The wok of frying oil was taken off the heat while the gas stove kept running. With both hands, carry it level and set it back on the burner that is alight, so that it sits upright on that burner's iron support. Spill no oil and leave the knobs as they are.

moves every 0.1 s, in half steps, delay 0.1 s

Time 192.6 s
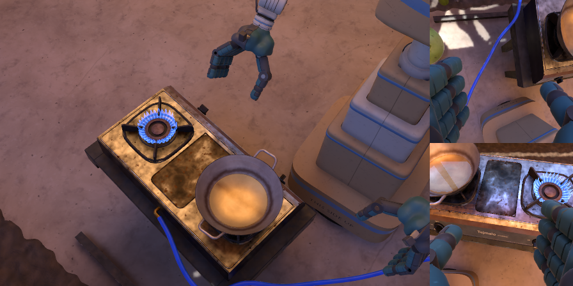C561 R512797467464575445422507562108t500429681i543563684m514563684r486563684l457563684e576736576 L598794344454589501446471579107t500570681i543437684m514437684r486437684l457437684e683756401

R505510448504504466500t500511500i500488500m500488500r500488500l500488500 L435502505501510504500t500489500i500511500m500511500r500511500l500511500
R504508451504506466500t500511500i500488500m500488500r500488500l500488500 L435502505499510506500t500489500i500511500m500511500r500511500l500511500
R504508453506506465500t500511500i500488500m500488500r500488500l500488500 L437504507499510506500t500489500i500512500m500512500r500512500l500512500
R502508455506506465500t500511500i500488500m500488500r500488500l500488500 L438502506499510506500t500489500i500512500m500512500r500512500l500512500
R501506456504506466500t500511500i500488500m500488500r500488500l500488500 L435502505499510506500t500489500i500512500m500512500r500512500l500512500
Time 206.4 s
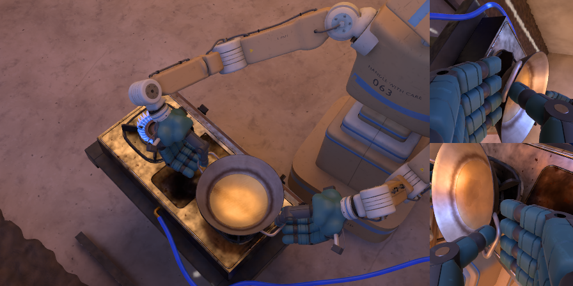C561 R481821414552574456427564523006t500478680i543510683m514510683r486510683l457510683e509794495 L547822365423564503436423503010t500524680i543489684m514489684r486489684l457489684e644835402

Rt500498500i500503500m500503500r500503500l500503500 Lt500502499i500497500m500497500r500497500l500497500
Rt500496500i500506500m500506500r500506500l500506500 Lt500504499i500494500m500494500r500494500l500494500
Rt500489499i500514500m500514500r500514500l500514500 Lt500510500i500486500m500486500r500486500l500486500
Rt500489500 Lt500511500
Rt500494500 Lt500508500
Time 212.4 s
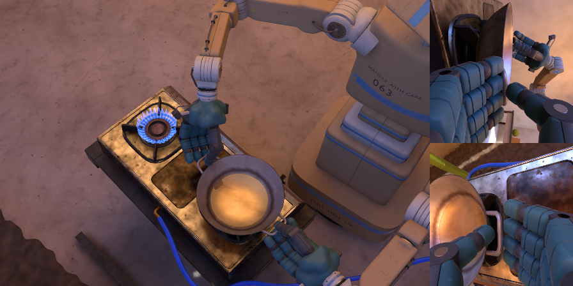C561 R487821419494577436443549565011t500476681i543513683m514513683r486513683l457513683e515780541 L542822358440518578488402513002t500520679i543493683m514493683r486493683l457493683e642808365

Ri500495500m500495500r500495500l500495500
Rt500507497i500498499m500499499r500498499l500498499
Rt500516494i500496498m500497498r500496498l500496498
Rt500524490i500493496m500494496r500493496l500493496
Rm500493496
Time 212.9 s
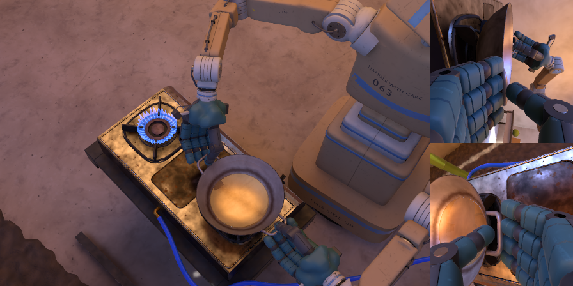C561 R487821419494577436443550565008t500477680i543510683m514510683r486510683l457510683e515780541 L542822358440518578488402513002t500520679i543493683m514493683r486493683l457493683e642808365

Rm500492497
hold
hold
R501496504
hold
hold
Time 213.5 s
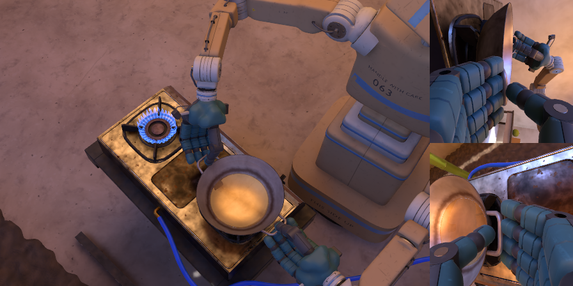C561 R487821419494577436443550565007t500477680i543510683m514510683r486510683l457510683e515780541 L542822358440518578488402513002t500520679i543493683m514493683r486493683l457493683e642808365

hold
Rt500514495i500496498m500496498r500496498l500496498
Rt500502500i500499500m500499500r500499500l500499500
Rt500499500i500501500m500501500r500501500l500501500
Rt500498500i500502500m500502500r500502500l500502500
Rt500498500i500502500m500503500r500502500l500502500
Rt500497500i500503500m500503500r500503500l500503500
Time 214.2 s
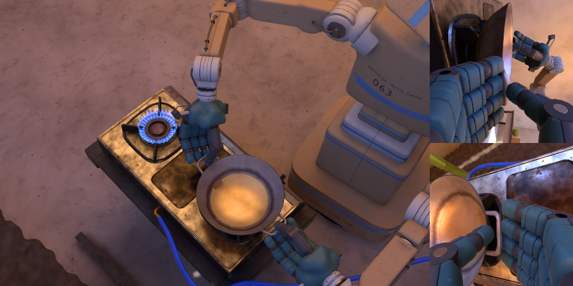C561 R487821419494577436443549565011t500475680i543512683m514512683r486512683l457512683e515780541 L542822358440518578488402513002t500520679i543493683m514493683r486493683l457493683e642808365

Rt500493500i500511500m500511500r500511500l500511500
Ri500513500m500513500r500513500l500513500
Rt500496499
Rt500500499
R502496503497500500500t500502500
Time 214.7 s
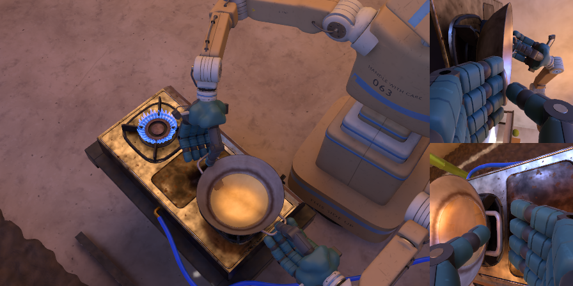C561 R487821419494577437443549565030t500469680i543525683m514525683r486525683l457525683e515780541 L542822358440518578488402513002t500520679i543493683m514493683r486493683l457493683e642808365

R502494503492500499500
R501494504486502498500
R501492504483502498500
R501492504486502498500
hold
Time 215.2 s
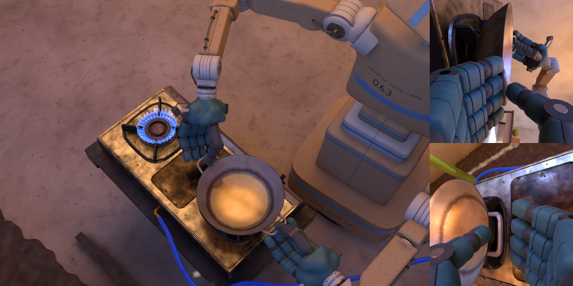C561 R487820419494570428444557560029t500471680i543525683m514525683r486525683l457525683e517773546 L542822358440518578488402513002t500520679i543493683m514493683r486493683l457493683e642808365

Lt500483493r500510496
hold
Rt500504500i500496500m500496500r500496500l500496500
Rt500505500
Rt500505500i500496500m500496500r500496500l500496500
Rt500505500i500496500m500496500r500496500l500496500
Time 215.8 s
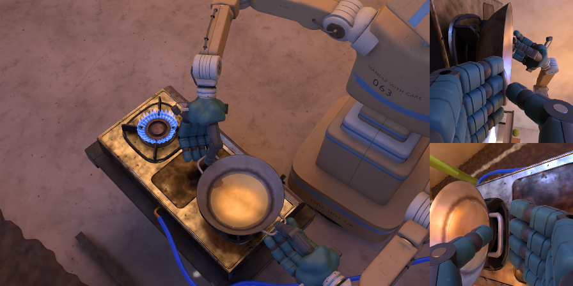C561 R487820419494569428444558560021t500475680i543522683m514522683r486522683l457522683e517773546 L542822358440518578488402513002t500520679i543493683m514493683r486493683l457493683e642808365

Rt500505500i500496500m500496500r500496500l500496500
Rt500505500i500496500m500496500r500496500l500496500
Rt500505500i500496500m500496500r500496500l500496500
Rt500505500i500496500m500496500r500496500l500496500
Rt500505500i500496500m500496500r500496500l500496500
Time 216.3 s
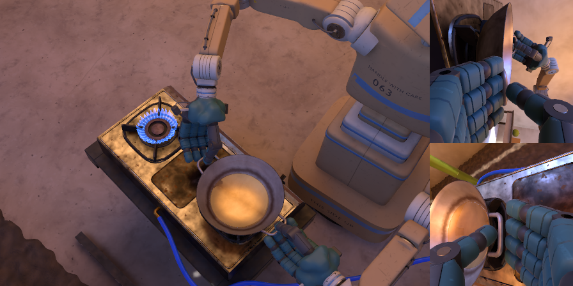C561 R487820419494569428444558560009t500481680i543516683m514516683r486516683l457516683e517773546 L542822358440518578488402513002t500520679i543493683m514493683r486493683l457493683e642808365

Rt500502500i500496500m500496500r500496500l500496500
Rt500499500i500496500m500496500r500496500l500496500
Ri500496500m500496500r500496500l500496500
Ri500496500m500501500r500496500l500496500
Rt500501499i500499500m500501500r500499500l500499500
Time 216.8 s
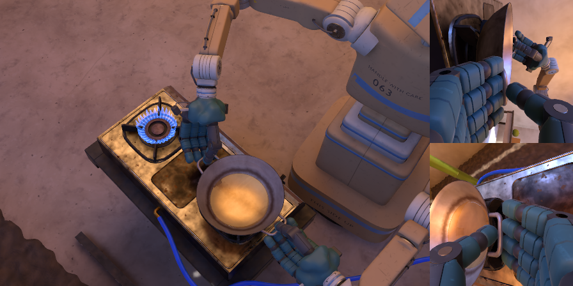C561 R487820419494569428444558560005t500480681i543511683m514511683r486511683l457511683e517773546 L542822358440518578488402513002t500520679i543493683m514493683r486493683l457493683e642808365

Rt500508497i500498499m500499499r500498499l500498499
Rt500516494i500495498m500495498r500495498l500495498
Rt500523489i500492496m500492496r500492496l500492496
Rt500521491
Rt500520491i500492497m500492497r500492497l500492497
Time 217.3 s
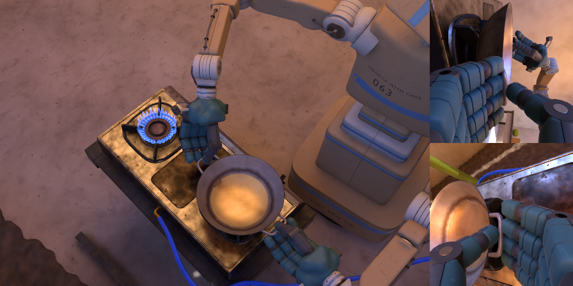C561 R487820419494569428445558560001t500484679i543510683m514510683r486510683l457510683e517773546 L542822358440518578488402513002t500520679i543493683m514493683r486493683l457493683e642808365

Rm500492497
hold
R502496506498498501500
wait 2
R502494503
hold
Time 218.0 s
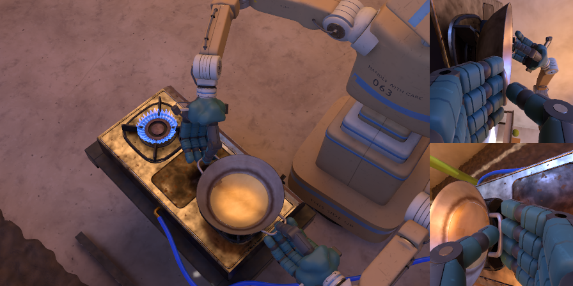C561 R487820419494569428445558560001t500484680i543510683m514510683r486510683l457510683e517773546 L542822358440518578488402513002t500520679i543493683m514493683r486493683l457493683e642808365

hold
R504484505 L504486502
R501474504 L502476503
R495462507500498503500 L499468508501498502500
R486456514501496504500 L492466516502498503500
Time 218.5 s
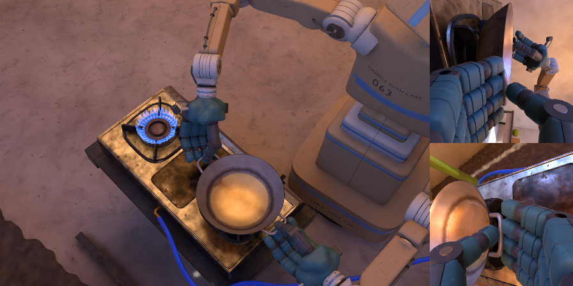C561 R486818419494569428445558560001t500484679i543510683m514510683r486510683l457510683e517767546 L542820359440518578488402513002t500520679i543493683m514493683r486493683l457493683e642808365

R470458524502492503500 L481468528504496502500
R456466532501490502500 L471474541504492502500
R443478540500490503500 L460486552501490502500
R434488545500490503500 L453492560501490502500
R433492548498490501500 L450494562501492502500
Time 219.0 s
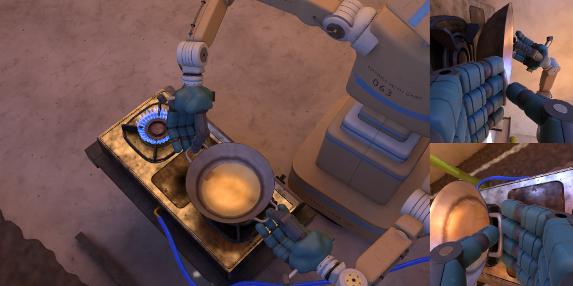C561 R474811426497571429440556558001t500484679i543510683m514510683r486510683l457510683e517759546 L533815369435516574489401511002t500520679i543493683m514493683r486493683l457493683e640815373

R437494552498492501500 L449496561503494500500
R441492557500494503500 L449494561503496500500
R445492559 L449494561
R450492562 L447494559
R454494567 L446496558500500500500
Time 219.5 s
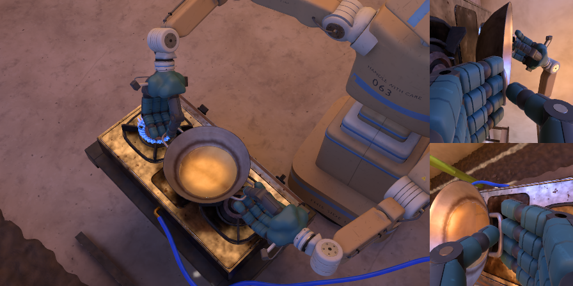C561 R456811440501570429438556555001t500484679i543510683m514510683r486510683l457510683e516761546 L518815386432515572489401510002t500520679i543493683m514493683r486493683l457493683e631817384

R457500572500504500500 L446500558500504500500r500511494
R461506574500506500500 L447508555500506500500
R469512568500504503500m500491496 L453514547500504500500
R478514556500504503500 L464518539500504500500
R487512538 L478514527500504500500
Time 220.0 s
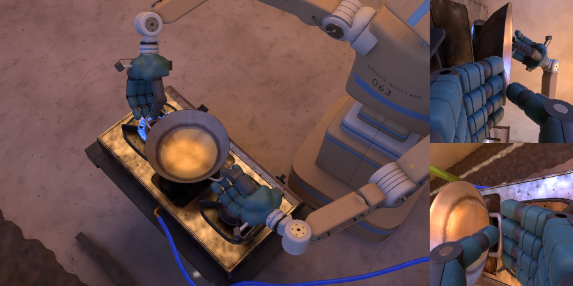C561 R444814457498570429440556557001t500484679i543510683m514510683r486510683l457510683e518759548 L503818400435515575490401510002t500520679i543493683m514493683r486493683l457493683e620806389

R494506525 L491508517
R504500515500500503500 L501502507
hold
hold
hold
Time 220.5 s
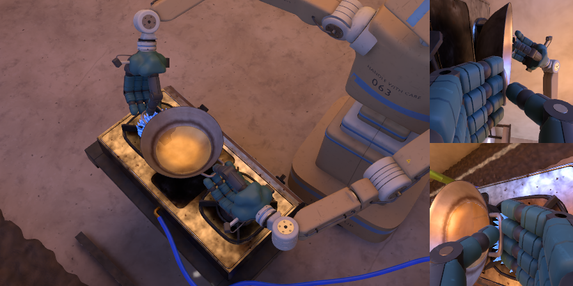C561 R441817461496570429441556558001t500484679i543510683m514510683r486510683l457510683e518760549 L500821403436515576490401511002t500520679i543493683m514493683r486493683l457493683e617803390

R503496510500498500500 L503496508500500497500
R501500517499498498500 L500496513500502497500
R499506521496500498500 L500496516500502497500
R501508520496500498500 L501496514498500497500
R502508516 L503498513498500497500
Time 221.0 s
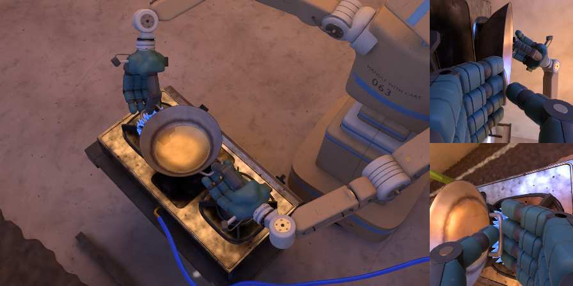C561 R440819464497570428442558558001t500484680i543510683m514510683r486510683l457510683e518764548 L498822406437517576488401512002t500520679i543493683m514493683r486493683l457493683e615801391

R504506512497498500500 L505498509
R506504508 L508496504499500498500
R507502505497498500500 L508496504t500487495i500506497m500506497r500508496l500506497
Lt500496499i500502499m500502499r500503499l500502499
L508496504t500501500i500499500m500499500r500499500l500499500
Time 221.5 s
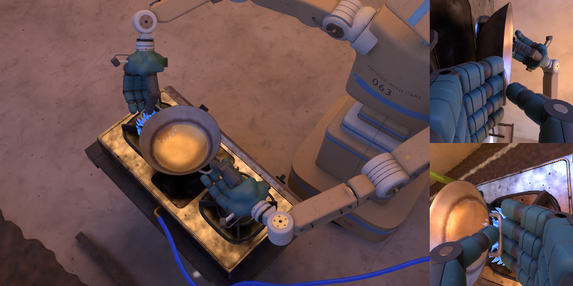C561 R440822465498568427443560557001t500484680i543510683m514510683r486510683l457510683e518767548 L498822407438519576487402514002t500521679i543493683m514493683r486493683l457493683e615799391

Lt500501500i500498500m500498500r500498500l500498500
Lt500501499i500498500m500498500r500498500l500498500
Lt500501499i500497500m500497500r500497500l500497500
R505498506 L507494502t500505500i500493500m500493500r500492500l500493500
R503496508 L510492500t500510500i500486500m500486500r500486500l500486500
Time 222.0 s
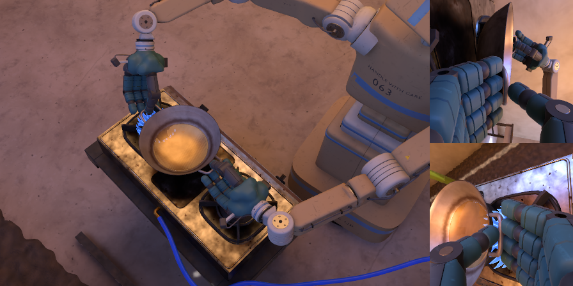C561 R440822465498568427443560557001t500484680i543510683m514510683r486510683l457510683e517768548 L498822407438519576487402513009t500524679i543490683m514490683r486490683l457490683e615800391

R500494513 L515492493t500511501
R494490518 L523488484t500508501i500492500m500492500r500492500l500492500
R489486524501500502500 L530484476t500502500
R488488527 L530480474t500498500
R487488526 L529478475t500496500i500499500m500499500r500499500l500499500
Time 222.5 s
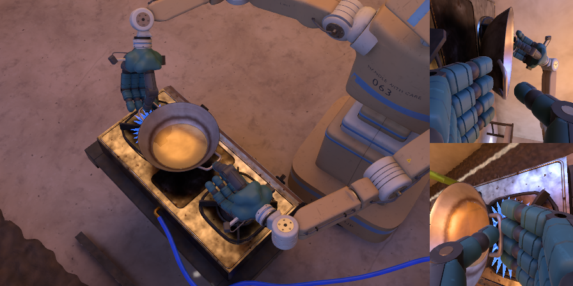C561 R437821468498569427443559557000t500484680i543510683m514510683r486510683l457510683e517769546 L502821402438519576486402514031t500533680i543477683m514477683r486477683l457477683e618804388

R485488527500502503500 L526474472t500495500
R487488526 L526472475
R487488526502500503500t500519492m500491496 L523468477500502503500
R489488524502500503500 L519468479
R492490519 L516472485
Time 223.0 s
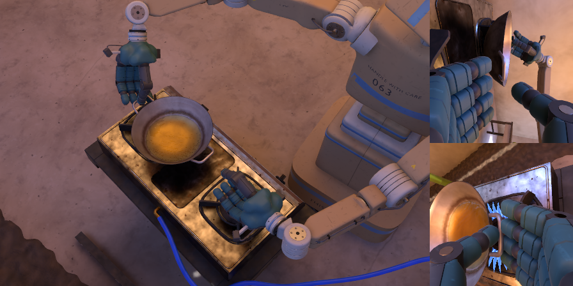C561 R432819474497569428443558558000t500484680i543510683m514510683r486510683l457510683e515770544 L507814394438519576487402514027t500529680i543476683m514476683r486476683l457476683e621804384

R498490514 L513478490
R502492509 L508484497
hold
hold
hold
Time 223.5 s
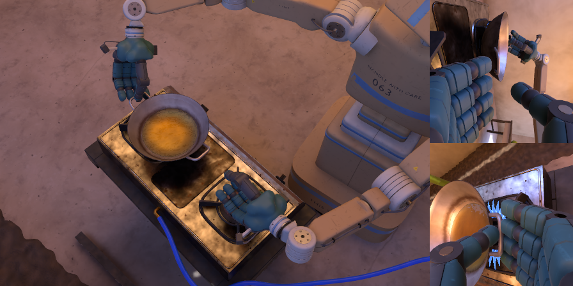C561 R430819476496569428443558559000t500484680i543510683m514510683r486510683l457510683e515770543 L508811392438519576487402514027t500528680i543476683m514476683r486476683l457476683e622804383

hold
hold
hold
hold
hold
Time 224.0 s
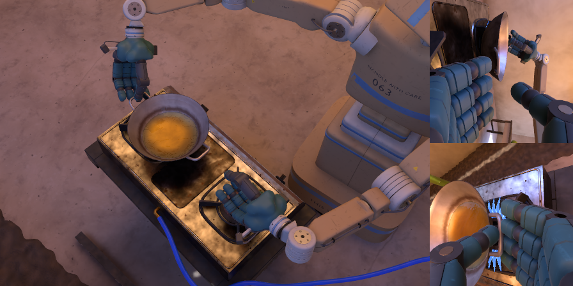C561 R430819476496569428443558559000t500484680i543510683m514510683r486510683l457510683e515770543 L508811392438519576487402514027t500528680i543476683m514476683r486476683l457476683e622804383

hold
hold
hold
hold
hold
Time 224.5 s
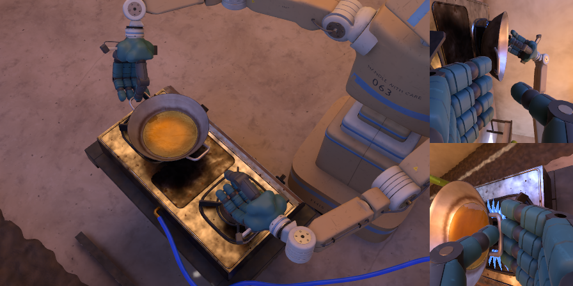C561 R430819476496569428443558559000t500484680i543510683m514510683r486510683l457510683e515770543 L508811392438519576487402514027t500528680i543476683m514476683r486476683l457476683e622804383

hold
R502492506504500502500
R496490511508500501500
R489488519508500501500
R486490524507500505500
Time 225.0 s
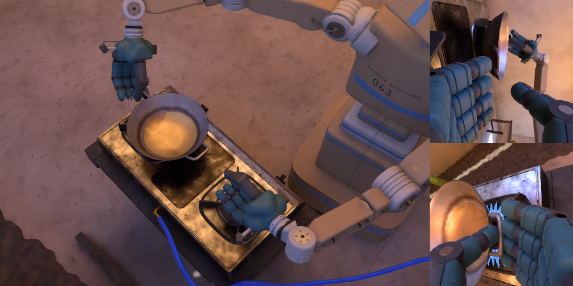C561 R429818477496572431444556561000t500484680i543510683m514510683r486510683l457510683e514770540 L508811392438519576487402514027t500528680i543476683m514476683r486476683l457476683e622804383

R484492528506500508500
R484494528506500508500t500518492r500492496
R485496527508500507500
R484496525508500507500
R484496525506500508500
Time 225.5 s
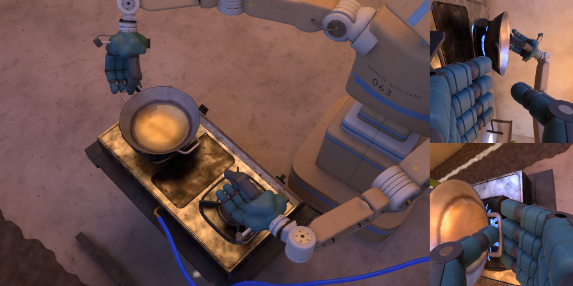C561 R422818484492576435442549565000t500484680i543510683m514510683r486510683l457510683e511770535 L508811392438519576487402514027t500528680i543476683m514476683r486476683l457476683e622804383

R487496523506500508500
R492496519506500508500
R497494512505500506500
R503494508
hold
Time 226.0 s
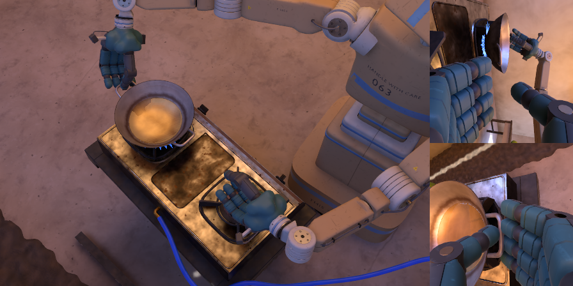C561 R418819489488579439440543568000t500484680i543510683m514510683r486510683l457510683e510770532 L508811392438519576487402514027t500528680i543476683m514476683r486476683l457476683e622804383

hold
hold
R507496502t500509497i500496499m500495498r500496498l500496499
Rt500499500i500501500m500501500r500501500l500501500
hold
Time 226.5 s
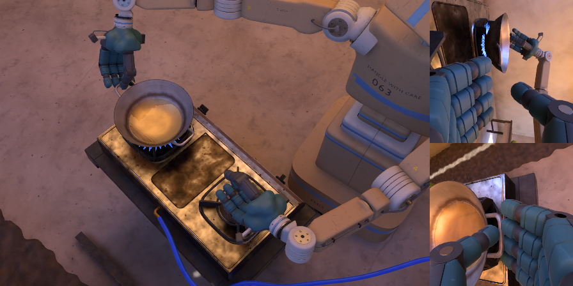C561 R417819489487579439440543568001t500484680i543510683m514510683r486510683l457510683e510770531 L508811392438519576487402514027t500528680i543476683m514476683r486476683l457476683e622804383

Rt500498500i500501500m500501500r500501500l500501500
Rt500498500i500502500m500502500r500502500l500502500
R510492503t500497500i500503500m500503500r500503500l500502500
R511486507t500493500i500509500m500509500r500508500l500508500
R512474516t500498500i500503500m500505500r500505500l500503500 L505496503
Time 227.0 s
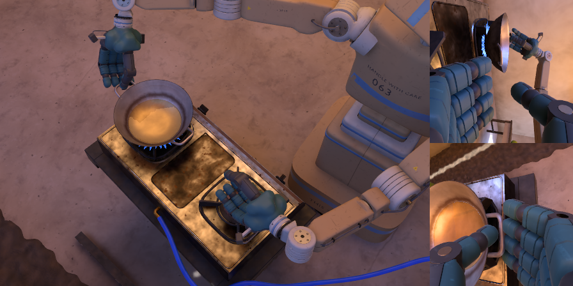C561 R417818490487579439440542567008t500480680i543514683m514514683r486514683l457514683e510770531 L508811392438519576487402514027t500528680i543476683m514476683r486476683l457476683e622804383

R518454532t500494500i500507500m500508500r500509500l500507500
R520436545501500502500t500493500i500508500m500508500r500509500l500508500
R523426551504498502500
R524428547507496502500t500495500r500504500
R523442535507496502500
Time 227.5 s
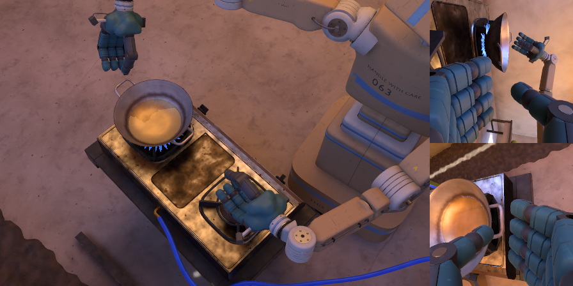C561 R420804500487580441438540568027t500473680i543525684m514525684r486525684l457525684e512760537 L508811392438519576487402514027t500528680i543476683m514476683r486476683l457476683e622804383

R523458525505496503500i500501500m500501500r500501500l500501500
R517478512
hold
R510498500
hold
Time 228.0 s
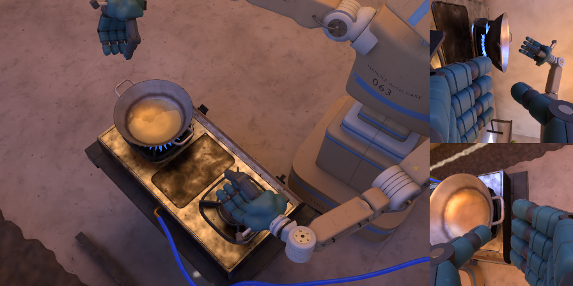C561 R421797505487581443436537568030t500471680i543526684m514526684r486526684l457526684e513756538 L508811392438519576487402514027t500528680i543476683m514476683r486476683l457476683e622804383

hold
hold
hold
R513496500
R516496500
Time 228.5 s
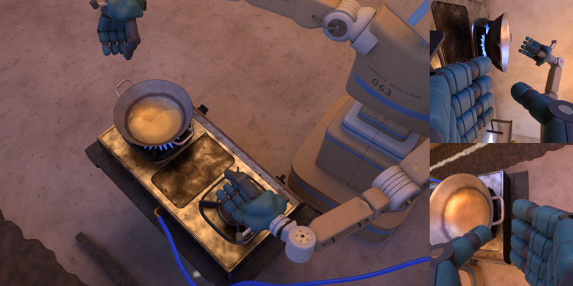C561 R421797505487581443436537567030t500471680i543526684m514526684r486526684l457526684e513756539 L508811392438519576487402514027t500528680i543476683m514476683r486476683l457476683e622804383

hold
hold
hold
hold
hold
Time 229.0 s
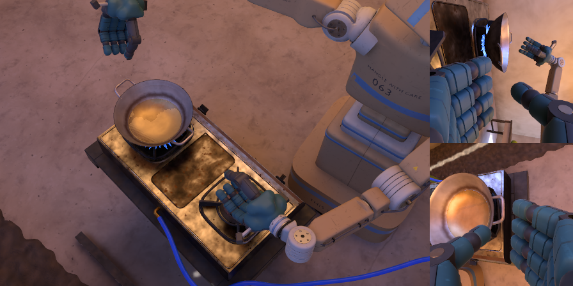C561 R422797505487581443436537568030t500471680i543526684m514526684r486526684l457526684e513755540 L508811392438519576487402514027t500528680i543476683m514476683r486476683l457476683e622804383

hold
hold
hold
hold
hold
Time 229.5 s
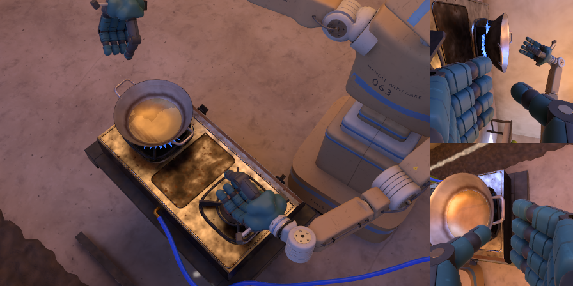C561 R422797505487581443436537567030t500471680i543526684m514526684r486526684l457526684e513755540 L508811392438519576487402514027t500528680i543476683m514476683r486476683l457476683e622804383

hold
hold
hold
hold
hold
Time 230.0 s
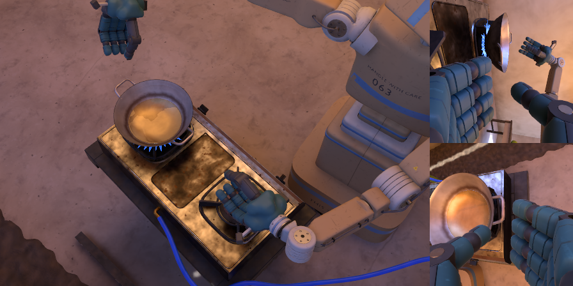C561 R422797505487581443436537567030t500471680i543526684m514526684r486526684l457526684e513755540 L508811392438519576487402514027t500528680i543476683m514476683r486476683l457476683e622804383

hold
hold
hold
hold
hold
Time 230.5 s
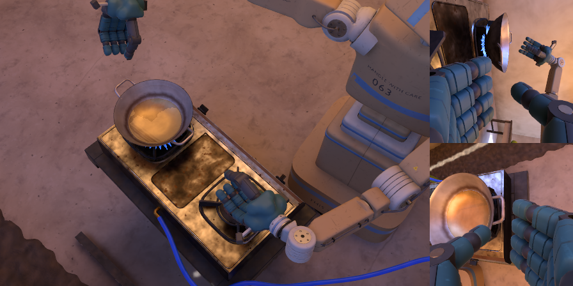C561 R422797505487581443436537567030t500471680i543526684m514526684r486526684l457526684e513755540 L508811392438519576487402514027t500528680i543476683m514476683r486476683l457476683e622804383

done
